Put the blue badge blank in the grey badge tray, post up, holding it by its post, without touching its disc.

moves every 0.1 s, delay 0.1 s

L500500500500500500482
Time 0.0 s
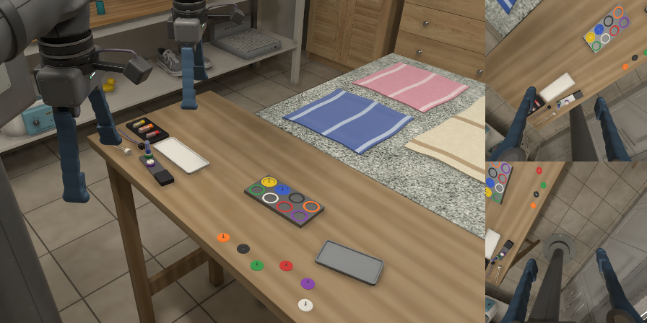C535 R446597382500600500491500400124e411545307 L474610470500600500491500400124e450558550

L506502497500500498500
L515504492500499496463
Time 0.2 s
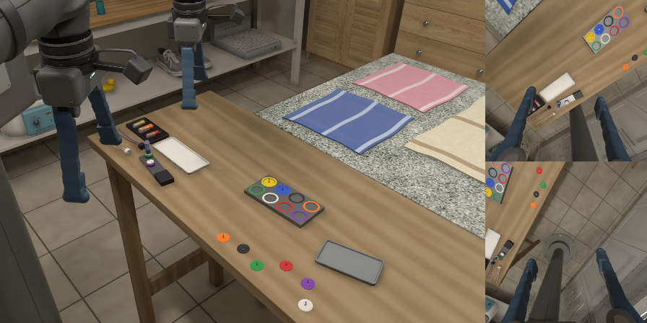C535 R446597382500600500491500400124e411545307 L474610470500600500491500400124e450558550

L527508486500499493500
L538511480500498490460
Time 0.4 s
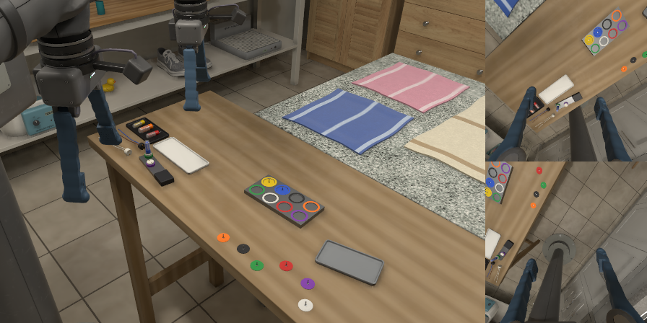C535 R446597382500600500491500400124e411545307 L476611469502600500492500400117e451558549

L547515475499498487463
L552518472499498485466
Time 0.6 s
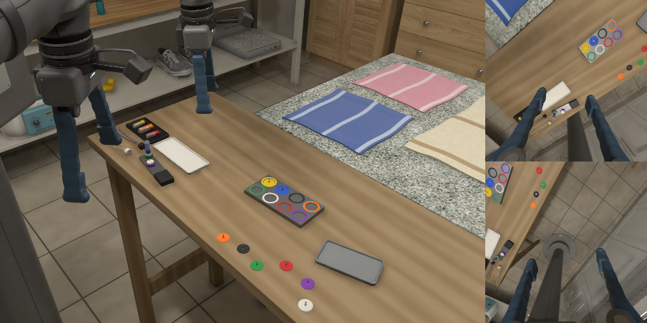C535 R446597382500600500491500400124e411545307 L482613466508600500493501400078e453558546

L555522471499498484500
L556524471499498484480
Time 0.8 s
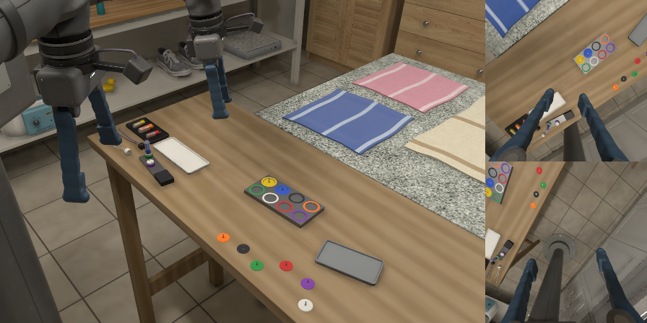C535 R446597382500600500491500400124e411545307 L491616461515599500494501400051e456559542

L556526471499497483500
L555529471499497483479
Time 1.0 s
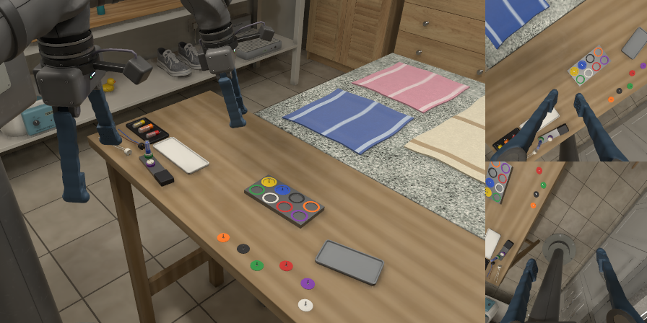C535 R446597382500600500491500400124e411545307 L500620457523597500495501400033e459561538

L553532472499498483500
L551537474499498483500e513528474
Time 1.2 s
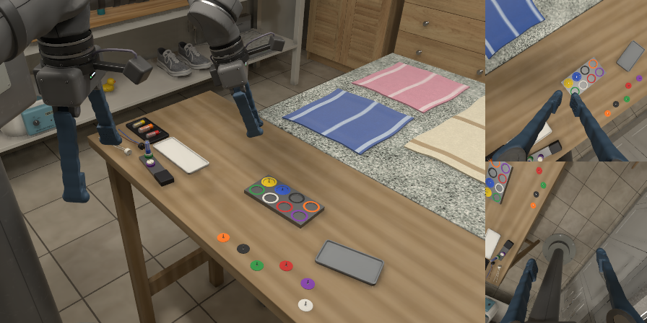C535 R446597382500600500491500400124e411545307 L509624452532595500497501400015e462563533

L543539478499498484500e509531478
L534539482499498485500e506528482
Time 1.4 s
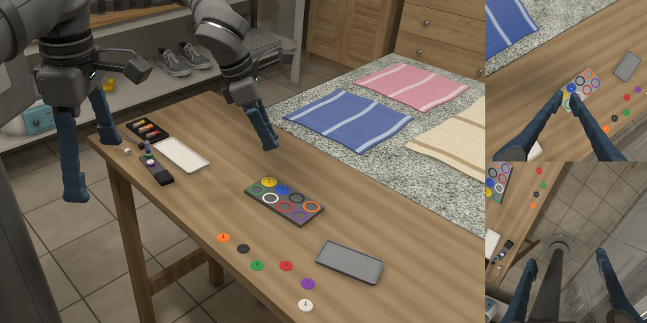C535 R446597382500600500491500400124e411545307 L517630448540592500498501400014e465567528

L523534488499499488500e504519488
L513528493499499491500e502511493
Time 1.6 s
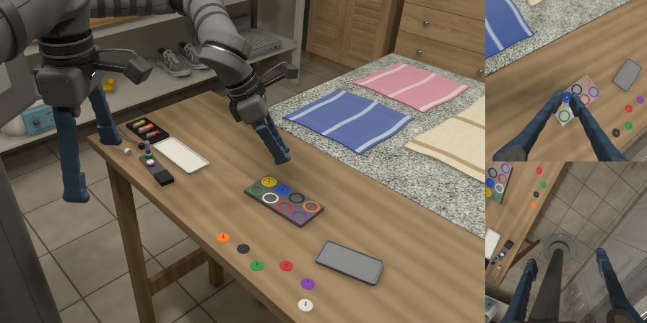C535 R446597382500600500491500400124e411545307 L522637445547588501500501400014e466572525

L507519497499499494500e501505497
L502511498499500496500
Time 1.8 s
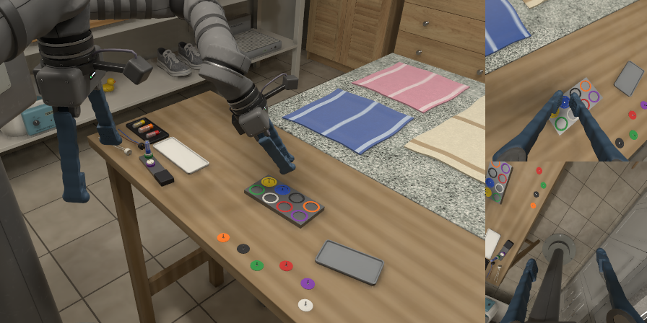C535 R446597382500600500491500400124e411545307 L524641444551586501500500400014e466574523

hold
hold
